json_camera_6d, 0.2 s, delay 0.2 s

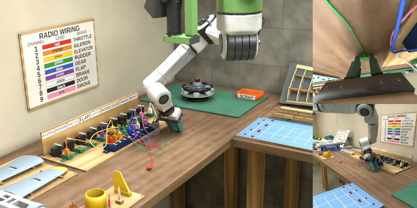R 87 103 2058, 33 62 71, -85 -14 52, 28. Base. Camera 756, -3 -95 -31
{"arm": {"position": [0.087, 0.103, 2.058], "rotation": [-0.417, 0.772, -0.479, -0.845, -0.136, 0.517], "gripper": 0.028}, "base": [0.000, 0.000, 0.000]}

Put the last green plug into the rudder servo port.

{"arm": {"position": [0.087, 0.105, 2.059], "rotation": [-0.417, 0.772, -0.479, -0.845, -0.136, 0.517], "gripper": 0.000}, "base": [0.000, 0.000, 0.000]}
